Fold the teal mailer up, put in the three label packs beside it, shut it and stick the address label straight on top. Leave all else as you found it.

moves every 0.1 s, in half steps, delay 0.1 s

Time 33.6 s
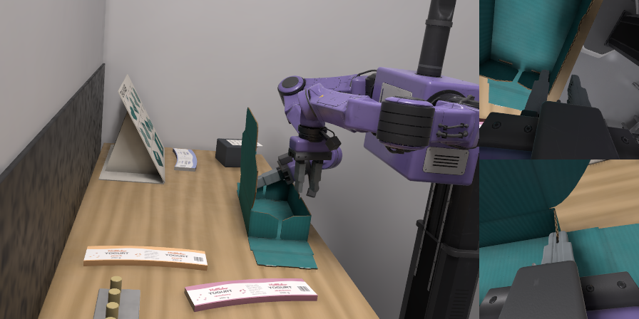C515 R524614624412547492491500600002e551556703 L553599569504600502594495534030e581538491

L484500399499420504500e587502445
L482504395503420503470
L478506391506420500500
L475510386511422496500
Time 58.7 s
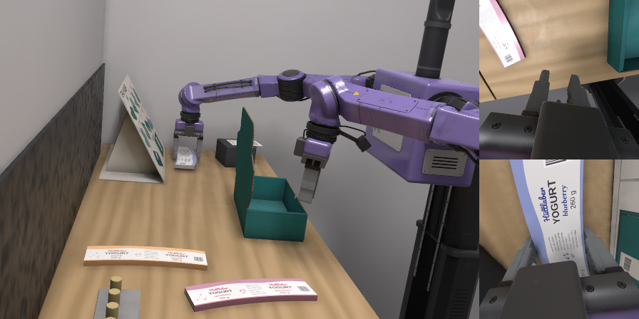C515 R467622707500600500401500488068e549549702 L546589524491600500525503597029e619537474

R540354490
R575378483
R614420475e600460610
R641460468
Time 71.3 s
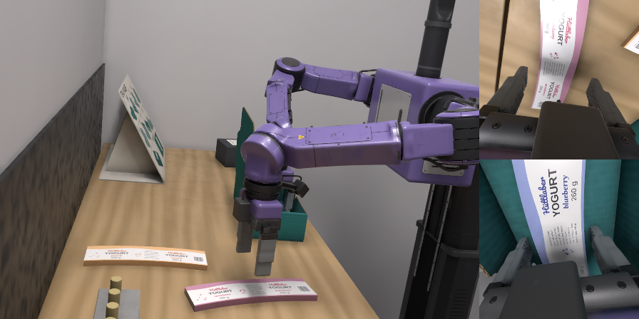C515 R534625590500600500401500489086e541539668 L519611485500600500465500594088e601539479

R499400507500504500500e507444522
R500372518500510500500e513428537
R498374554499528502500e521424571
R499394597497550503497e532424604
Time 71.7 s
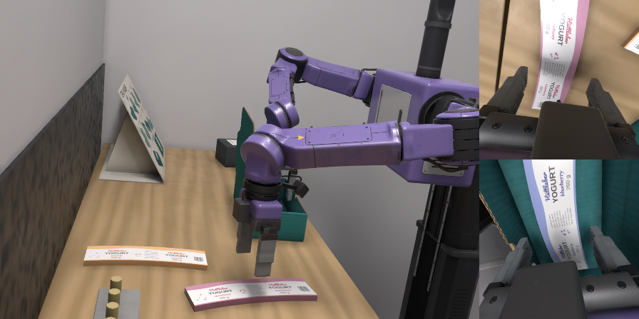C515 R533610592500600500400500492086e542532671 L519611485500600500465500594088e601539479

R498424633497568503500e545434634
R498446655497578503497e559448646
R498460662497582503500e572464649
R498468662497584503497e583480649
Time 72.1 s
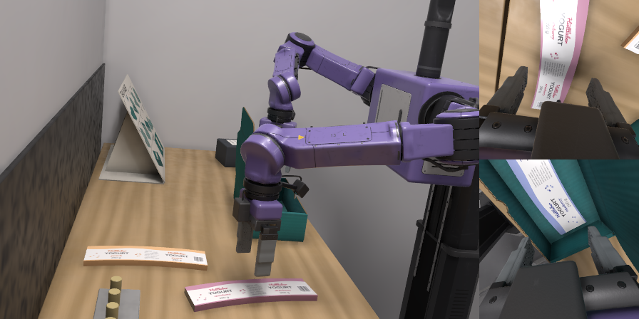C515 R533596616496600498406497534080e551519696 L519611485500600500465500594088e601539479

R498474662497584503500e594494642
R499476663497586503497e605510636
R499476663497586503500e613526627
R498476662497584503497e619544619
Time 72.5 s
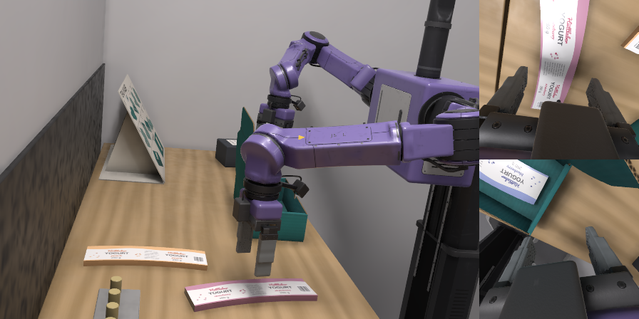C515 R532592639493600498428497569074e562518714 L519611485500600500465500594088e601539479

R499482626497566503500
R501492575499540502497
hold
R499502507501504498497
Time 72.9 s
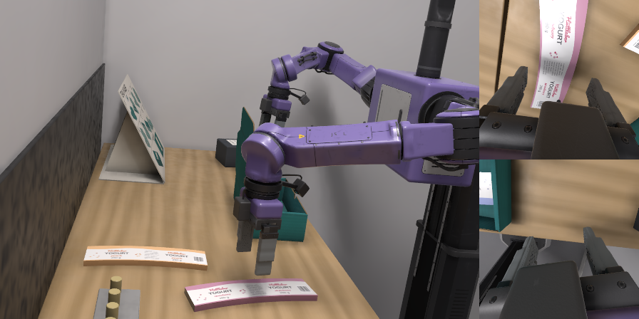C515 R532589658491600498455498589068e579525730 L519611485500600500465500594088e601539479

hold
R499500502501500498497
hold
R502500501500500500497
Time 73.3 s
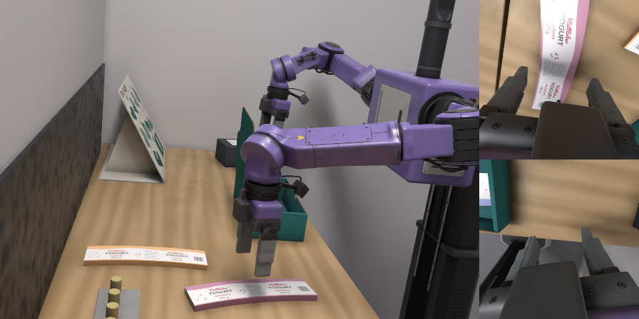C515 R532589658492600499456497590062e580525730 L519611485500600500465500594088e601539479

hold
R501500498500500500497
hold
R502500501500500500497
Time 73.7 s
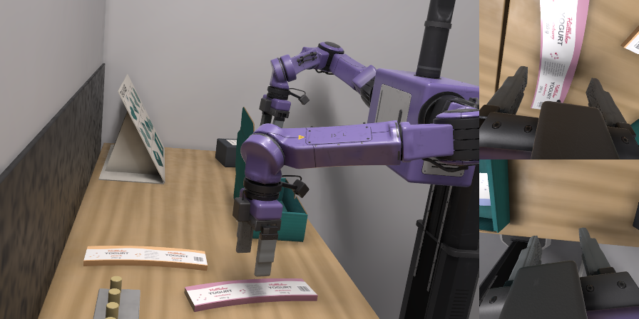C515 R532589658492600499456497590056e579525730 L519611485500600500465500594088e601539479

hold
R500500500500500500497
hold
R500500500500500500497
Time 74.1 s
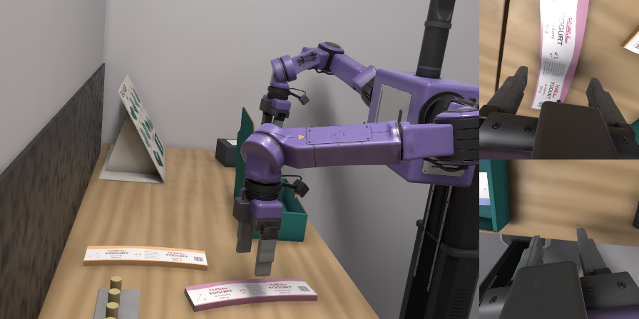C515 R532589658492600499456497590050e580525730 L519611485500600500465500594088e601539479

R500500500
R500500500500500500497
hold
R500500500500500500497
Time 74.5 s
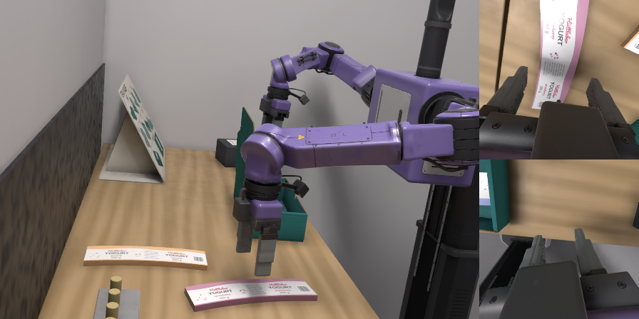C515 R532589658492600499456497590044e579525730 L519611485500600500465500594088e601539479

hold
R500500500500500500497
hold
R500500500500500500497
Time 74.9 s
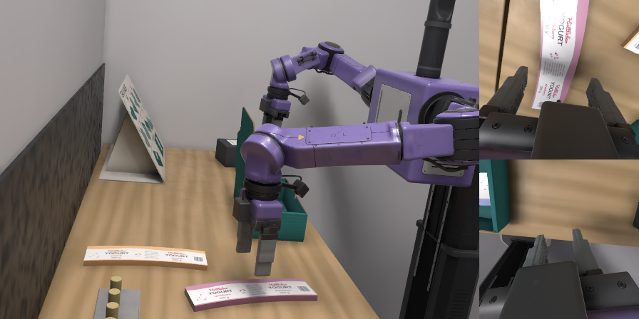C515 R532589658492600499456497590038e579525730 L519611485500600500465500594088e601539479

hold
R500500500500500500497 L500504500
L500530500
L500562497500498500500
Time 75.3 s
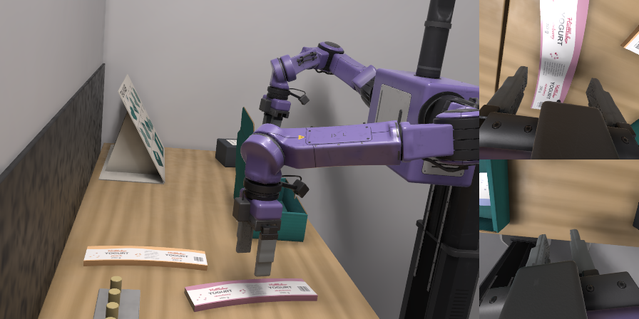C515 R532590658492600499456497590032e579525730 L519611485500600500465500594088e601539479

L500580497
L500578497
L500556500
R502498501500500500497 L500532500500500500497
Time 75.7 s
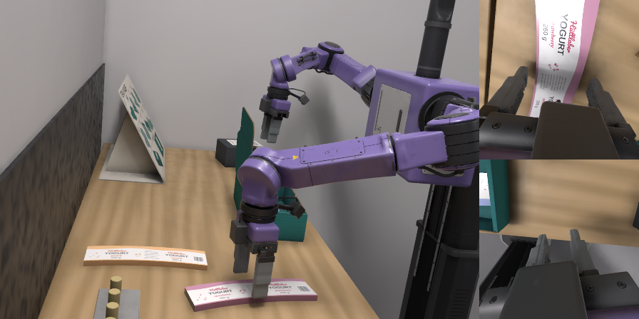C515 R532590658492600499456497590032e579525730 L519623485500600500465500594088e599542480

R502498501 L502514501
hold
L500502500499500502497
hold
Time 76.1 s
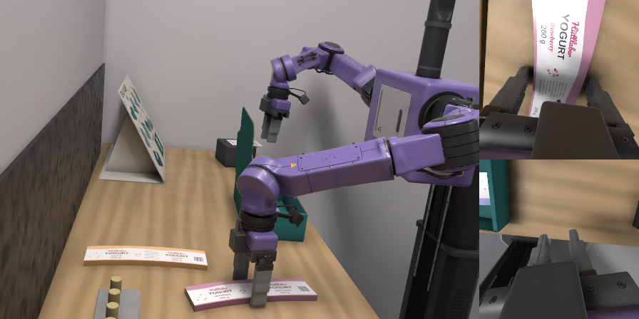C515 R532589658492600499456497590029e579525730 L519626485500600500464500593082e598543480

L500500500500500500497
hold
L500498500500500500497
hold
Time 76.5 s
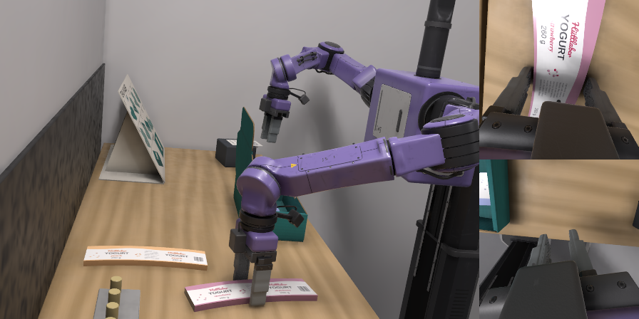C515 R532589658492600499456497590029e579525730 L519626485500600500464500593076e598543480

L500500500500500500497
hold
L500500500500500500497
hold
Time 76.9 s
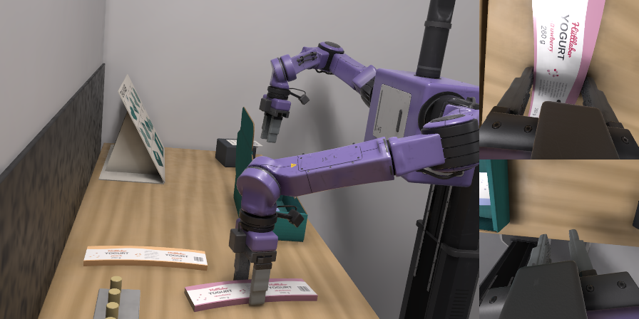C515 R532589658492600499456497590029e579525730 L519626485500600500464500593070e598543480

L500500500500500500497
hold
L500500500500500500497
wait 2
L502494501500502500500
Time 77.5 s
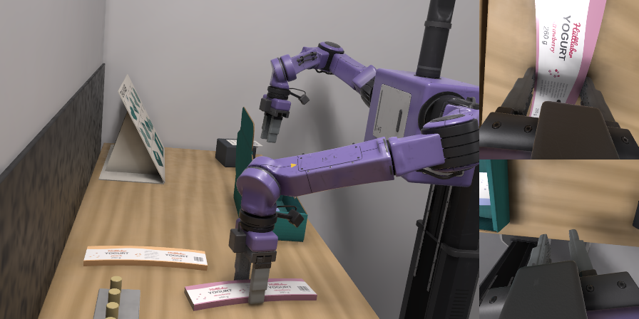C515 R532589658492600499456497590029e579525730 L519626485500600500464500593066e598543480

L508460507500510500497
L517420514500522500500e533484486
L530408526500540500500
L544420535500556500500
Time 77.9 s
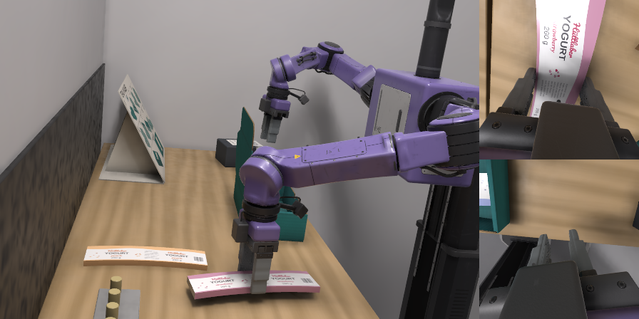C515 R531589658492600499456497590029e579525730 L520619486500600500471500596065e600541479

L550442540500566500500
L553456543500570500500
L553466546500572500500
L553470546501572498500
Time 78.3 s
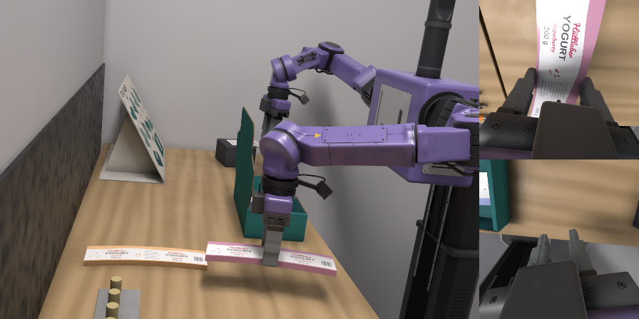C515 R532589658492600499456497590029e579525730 L528609492499600500506500600065e609540476

L552472550501574498500
L551474552500574497500
L547476556500574500500
L543478561500572500500
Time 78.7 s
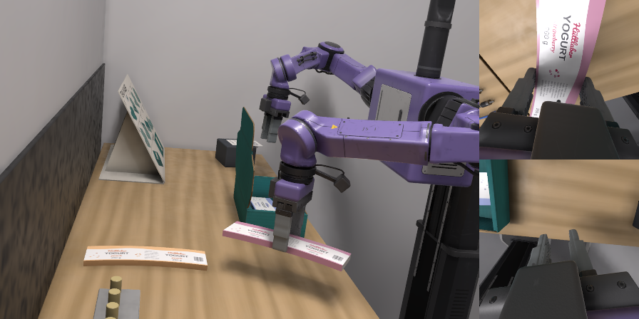C515 R532589658492600499456497590029e579525730 L537605500500600500546500589065e616540475

L537480567500572500500
L531480574500570500500
L520482586498572499500
L510486601501570498500e455492509
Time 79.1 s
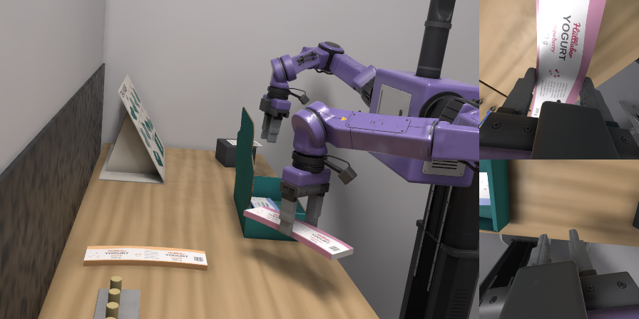C515 R532589658492600499456497590029e579525730 L543602511499600500578501563065e618540474

L496490624501568498500e427486517
L486494641501564498500e400482530
L479496656500554500500e379476546
L475500663500544500500
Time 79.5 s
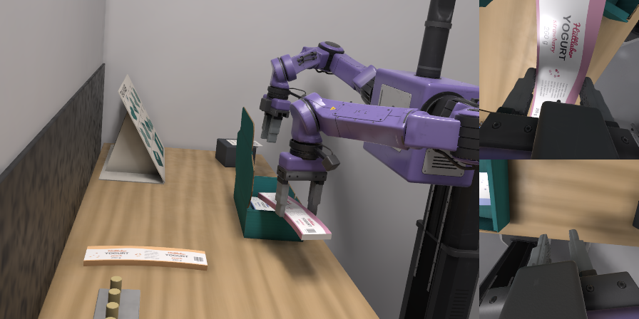C515 R532589658492600499456497590029e579525730 L542600531500600500596500529065e608538477

L475502666500530500500
L477504668502520501500e373478586
L477504668502510501500e377480603
L477504668e386488610
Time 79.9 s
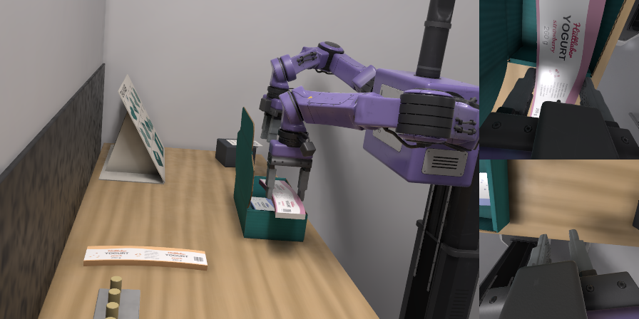C515 R532589658492600499456497590029e579525730 L538601558500600499599500511065e587533488

L477504668e394486625
R500500500 L476504662e409492627
L483504620
L491502569
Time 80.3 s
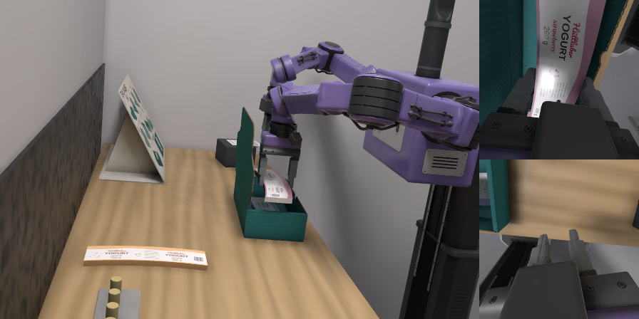C515 R532589658492600499456497590029e579525730 L534601585500600499600500510065e569531507

hold
hold
hold
hold
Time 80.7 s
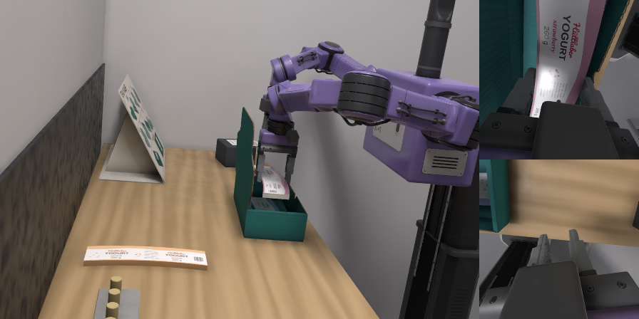C515 R532589658492600499456497590029e579525730 L533602590500600500599500510065e565531514

L499530502
L499558502
L498584499e490550505
L500588497
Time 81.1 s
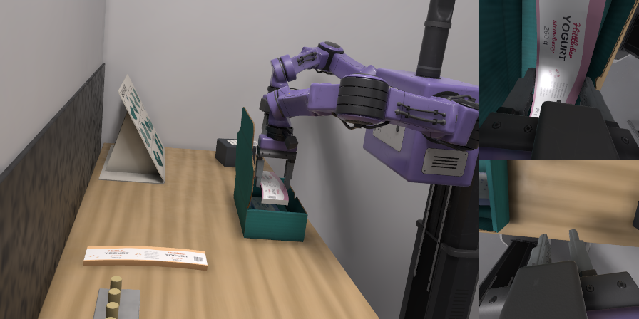C515 R532589658492600499456497590029e579525730 L533607590500600500599500511065e564533514

L500578497
L500562500
L500542500
L502526501500502500521
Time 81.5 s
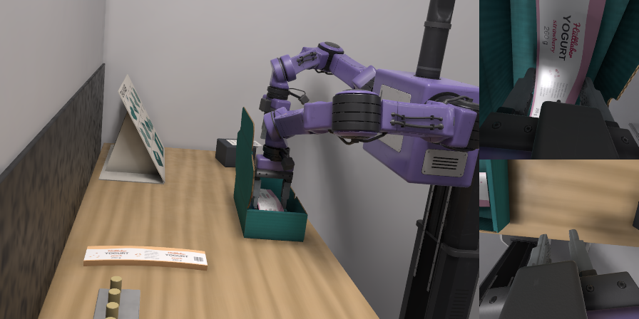C515 R532589658492600499456497590029e579525730 L533620590500600500599500511065e563541515

hold
hold
L500502500
L500496500
L500466500e504488493
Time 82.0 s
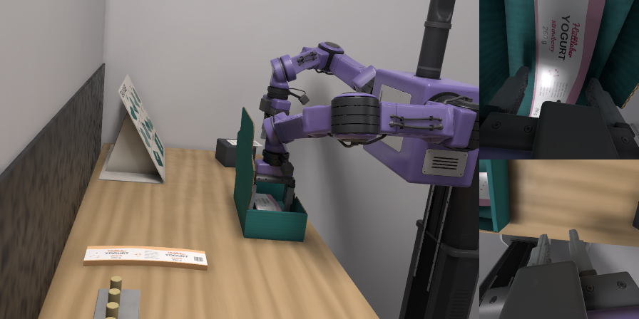C515 R532589658492600499456497590029e579525730 L533622590500600500600500510086e562542516

L501430496500498500500e508468488
L503396481502494501500e519446472
L507384458503488503503e535436451
L512402418503478505500e559448416
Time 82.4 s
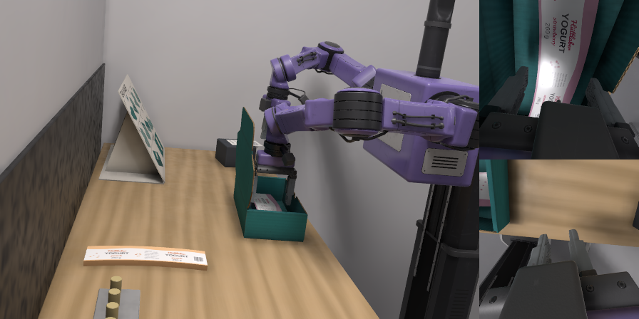C515 R532589658492600499456497590029e579525730 L533613590500600500599500511086e564538514

L518432381505468507500e584466390
L523462354506458508500e607486376
L524480341508454509500e626502376
L519488337508452509500e638520384
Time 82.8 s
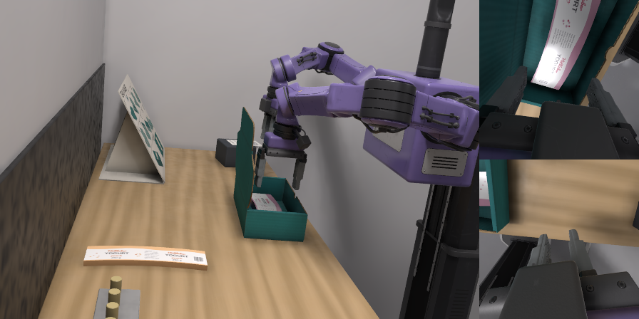C515 R532589658492600499456497590029e579525730 L536600570495600503596504529089e581531493

L511492338508448509500
L491492339509444511500
L466492344511436512500
L433490357511432515500
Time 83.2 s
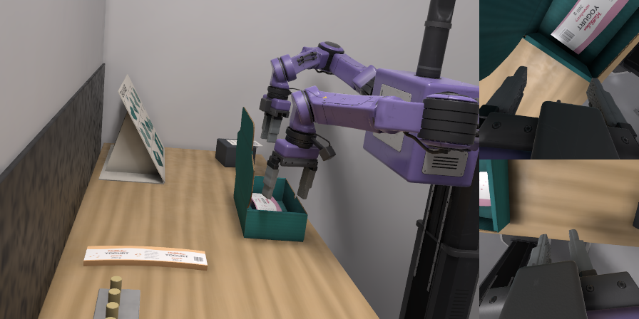C515 R532589658492600499456497590029e579525730 L537598548488599506585507552089e598534481

L404488372511428515500
L379486398511428515500e489500504
L361486419511428515500e453494518
L348484440511432515500e426492531
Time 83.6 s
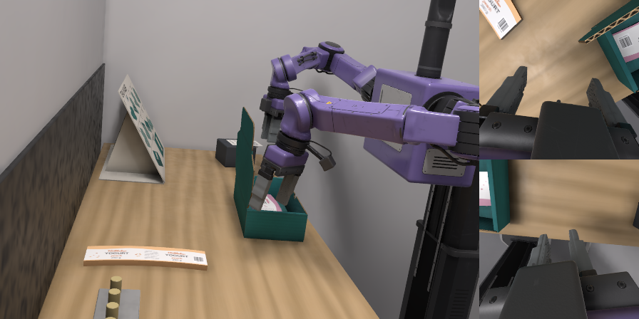C515 R532589658492600499456497590029e579525730 L524596526478597506558508581089e607536477

L342486453510434516500e411488542
L339488464510436516500e400488554
L337496468510436516500e397492564
L340514470510438516500e393506574
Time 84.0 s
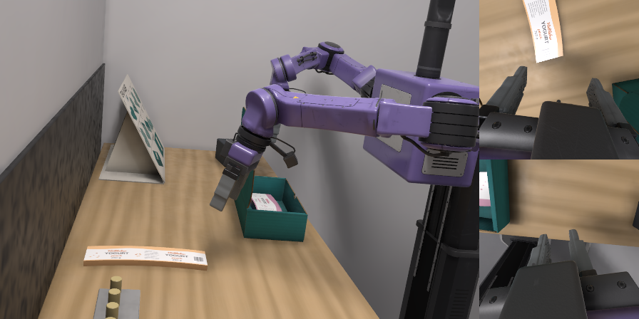C515 R532589658492600499456497590029e579525730 L500594517469595502523505597089e594534483

L349536473508442515500e397520583
L389578481506458511500e419538570
L433610489503474508500e444552549
L471598496
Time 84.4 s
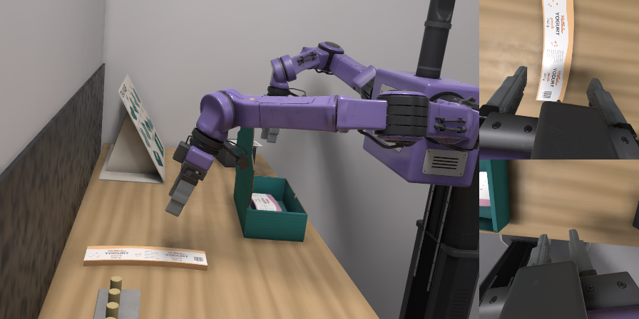C515 R532589658492600499456497590029e579525730 L475598512463593496491501600089e577536496

hold
hold
hold
L502502501
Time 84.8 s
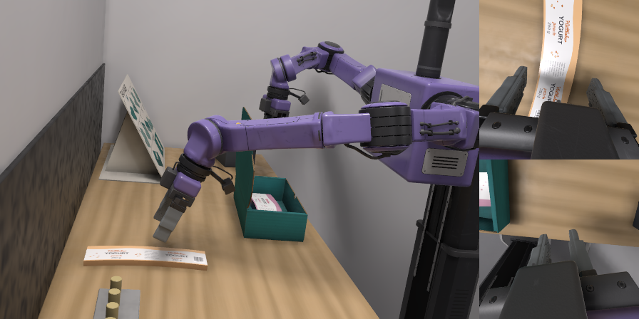C515 R532589658492600499456497590029e579525730 L472610511461592495486500599089e573542499

L500502500
hold
L498506499
L486530498
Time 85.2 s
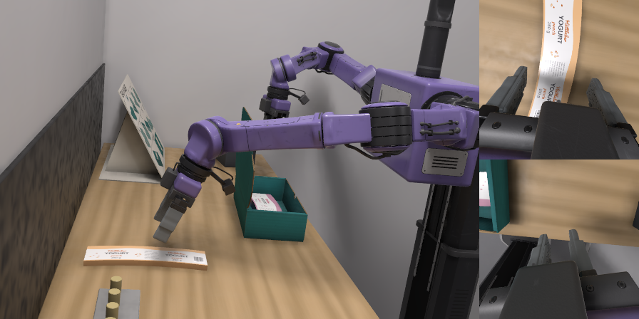C515 R532589658492600499456497590029e579525730 L472611512461592494486500599089e573542499

L473558495500498500500
L466574494
L468570494
L478550494
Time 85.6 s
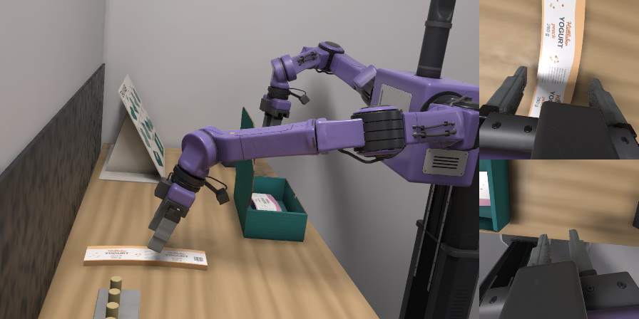C515 R532589658492600499456497590029e579525730 L468618511462592494485500599089e570546503

L489528498499500502497
hold
L499504502500500500497
hold
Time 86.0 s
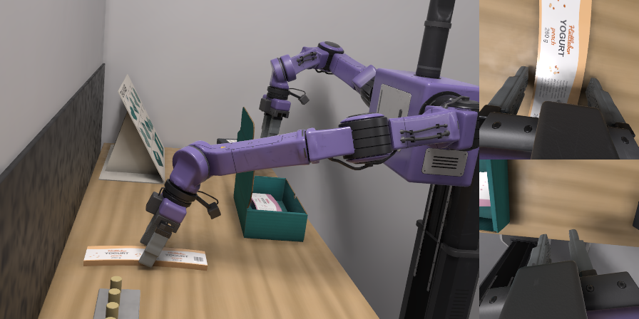C515 R532589658492600499456497590029e579525730 L466624510461592494485500599086e567550508

L500502500500500500497
L498500499
L500498500500500500497
L500498500
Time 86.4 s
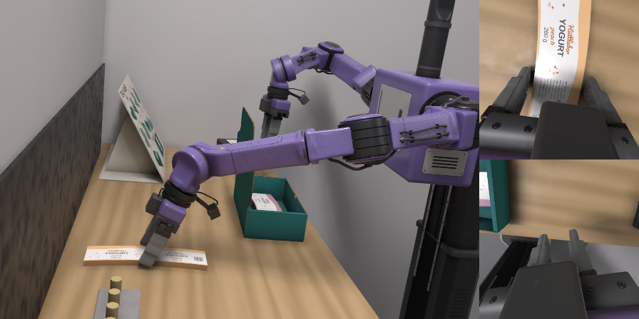C515 R532589658492600499456497590029e579525730 L465625510461592494485500599080e567550508

L500500500500500500497
hold
L500500500500500500497
hold
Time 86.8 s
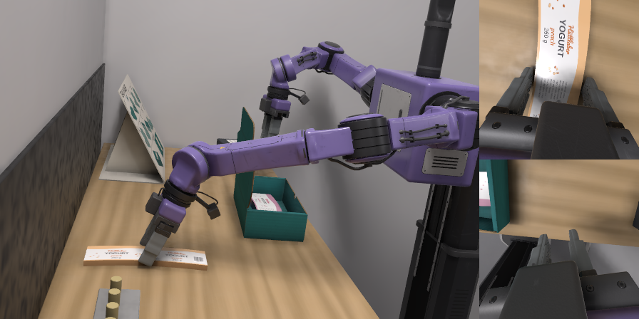C515 R532589658492600499456497590029e579525730 L465625510461592494485500599074e567550508

L500498500500500500497
hold
L500500500500500500497
hold
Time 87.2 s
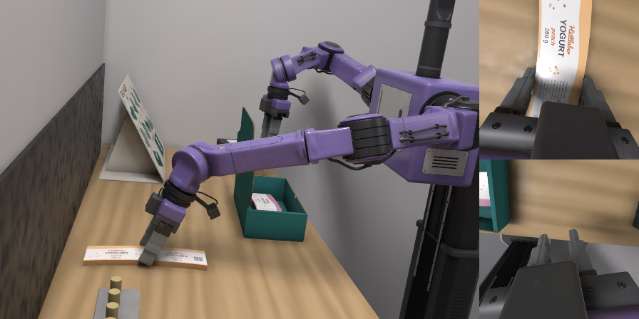C515 R532589658492600499456497590029e579525730 L465625510461592494485500599068e567550508

L503492500
L515452497500502500500e520478467
L535410493500504500500
L576396486500510500500
L616410482500518500500
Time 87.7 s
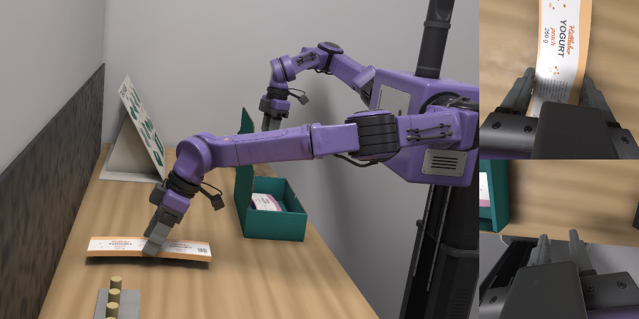C515 R531590658492600499456497590029e579525730 L470614510461592495487500599068e572544500

L646438478500528500500e635460381
L659456479500538500500e649480391
L663468480501548498500e658504406
L662474484501558498500
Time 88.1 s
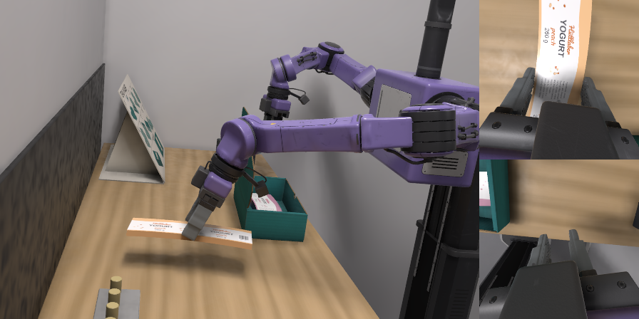C515 R532589658492600499456497590029e579525730 L490606506460592500502501600068e588539486

L656480487501566498500
L650484489501570498500
L640486491501572498500
L631490495500572497500
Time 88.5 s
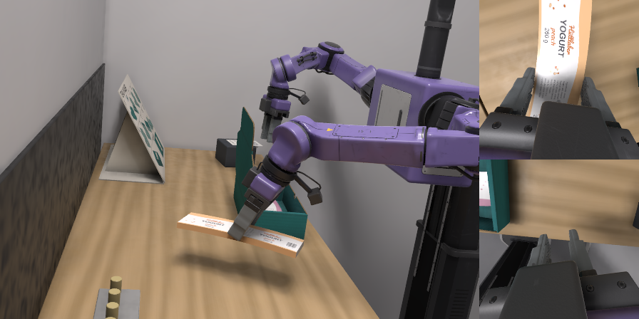C515 R532589658492600499456497590029e579525730 L516603504463592514537500593068e614542475

L620490505500572500500
L611492519500574500500
L596492538501574498500
L578492560500574497500
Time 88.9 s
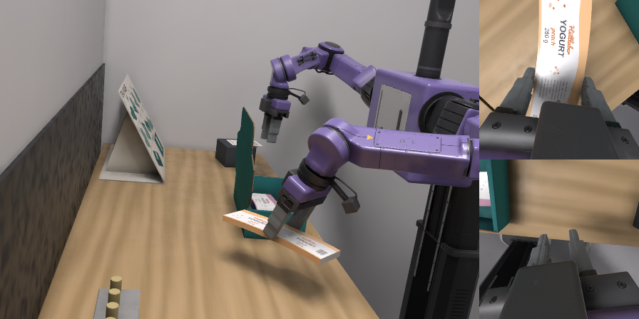C515 R532589658492600499456497590029e579525730 L535601505471592527571501571068e631545474

L552492590500572497500
L527494619501568498500
L503496643501560498500
L487498655500552500500
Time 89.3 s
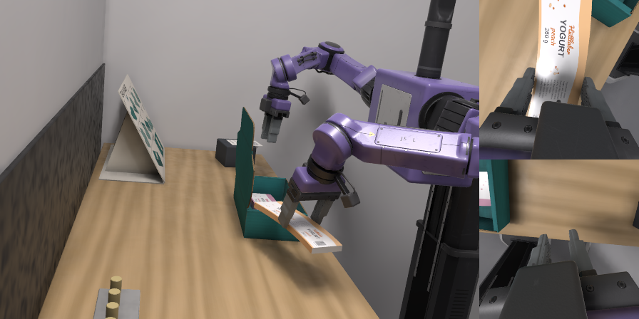C515 R532589658492600499456497590029e579525730 L543600520485592536593500538068e632545474

L478498663500540500500
L477500665500532500500e368476524
L477502665500522500500e366480535
L478504666502514501500e365486550
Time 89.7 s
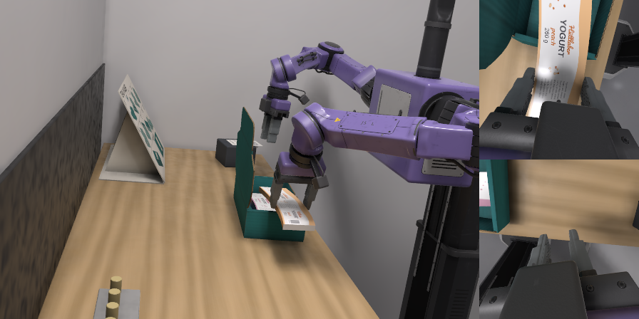C515 R532589658492600499456497590029e579525730 L540600546494592538599500515068e613540475

L478504666502508501500
L475504666
L477504665
L477504658e385484593
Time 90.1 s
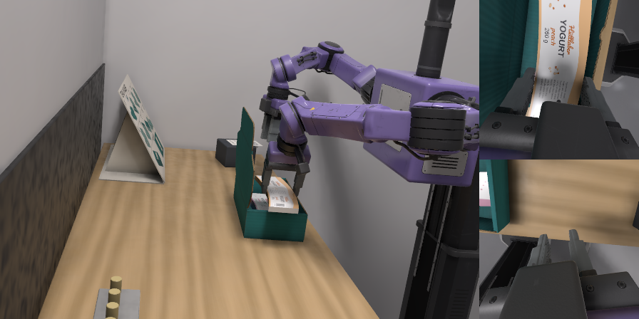C515 R532589658492600499456497590029e579525730 L536601572496592538600500510068e591537484

L486502614e421496570
L492500564e459504538
Le488504511
L499498502
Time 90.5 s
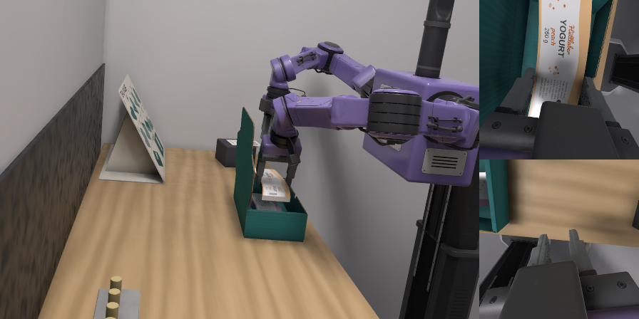C515 R531590658492600499456497590029e579525730 L533602590496592538599500510068e576535497

hold
hold
L499522502
L499542504
